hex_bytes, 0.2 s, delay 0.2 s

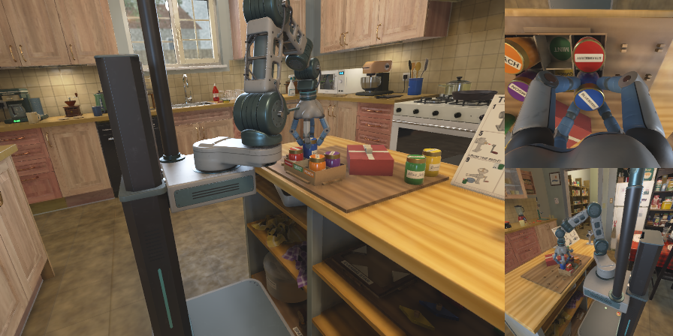R 203 246 1000, 5 100 6, 34 -8 94, 46, tips 0 -33 157, 32 0 157, 0 32 157, -33 0 157. Base. Camera 365, -2 32 95, 100 6 0

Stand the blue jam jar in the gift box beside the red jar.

8037FC855800800800CCB8007788328C880085C8008CD85C73A800859800800800
